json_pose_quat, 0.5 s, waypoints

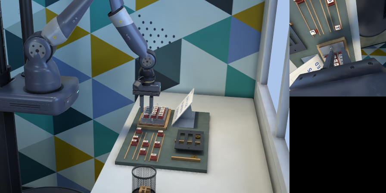R 479 79 94, 0 1 -100, -100 -1 0, 25. Base. Camera 736 -1554 785, -15 92 -36, 99 17 2
{"arm": {"position": [0.479, 0.079, 0.094], "rotation": [0.004, -0.712, 0.702, 0.004], "gripper": 0.025}, "base": [0.000, 0.000, 0.000]}

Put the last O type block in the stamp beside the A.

{"arm": {"position": [0.504, -0.082, 0.086], "rotation": [0.000, -0.709, 0.705, 0.001]}}
